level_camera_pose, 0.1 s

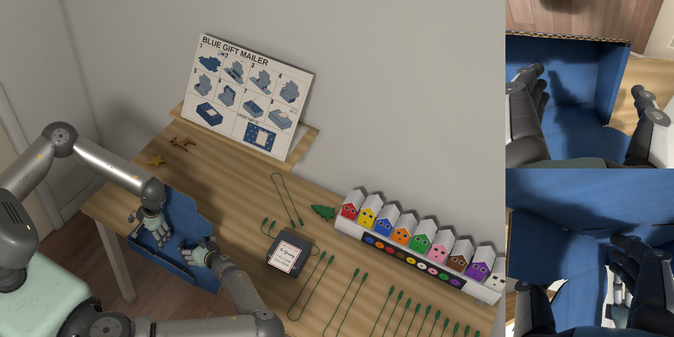R -156 1423 897, -48 53 70, -78 12 -62, 55, tips 0 -37 145, 23 36 146, 0 36 146, -23 36 146. L -316 1400 930, -22 97 12, -84 -25 48, 121, tips 0 70 145, 23 -69 147, 0 -69 147, -23 -68 147. Base. Camera 2243, 2 75 66, 100 -3 0
R461856474452553570422512438055t500500500i500500500m500500500r500500500 L421850482478597512416475548121t500500500i500500500m500500500r500500500 B500500500

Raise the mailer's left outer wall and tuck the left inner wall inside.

R461860474454554570422513439053t500502500i500509502 L421853483479597512416476549121i500501500m500501500
